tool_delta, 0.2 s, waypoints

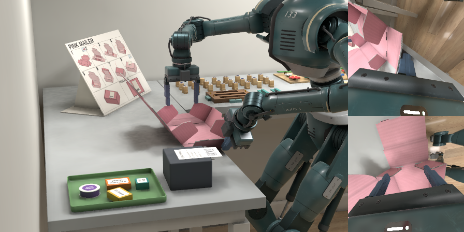R 18 497 1945, -1 100 -1, 96 1 28, 91. L 145 559 1636, -31 74 59, 20 66 -72, 0. Base. Camera 1384, -1 27 96, 100 2 0

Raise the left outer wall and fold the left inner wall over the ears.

R488505512499500502452 L497501499500499500501 B500500500
